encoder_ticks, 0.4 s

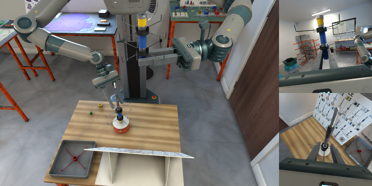R joints 69 34 -108 111 -153 51 -114, 596 -54 199, 46 34 -82, 60 -80 0, 44. L joints 82 42 -91 76 3 43 -101, 762 82 586, 21 -98 0, -98 -21 0, 21. Torso joints 889. Base. Camera 1226 86 898, -71 -2 -70, 0 100 -3
2832,2432,823,3311,312,2626,748,44,2983,2520,1014,2916,2087,2540,900,21,889,0,0,2048

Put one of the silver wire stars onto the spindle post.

2886,2492,800,3427,435,2716,751,44,2924,2524,1013,3005,2105,2478,825,0,887,0,0,2048
